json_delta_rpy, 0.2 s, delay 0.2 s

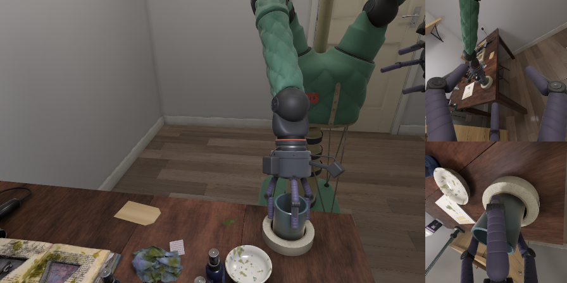R 798 -149 61, 49 5 -87, -87 -9 -49, 76. L 468 109 291, 22 -94 -25, -97 -18 -19, 102. Camera 1252 -213 495, -86 -19 -48, -19 98 -4

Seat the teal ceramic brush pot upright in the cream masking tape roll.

{"right": {"grip": 0.92}}
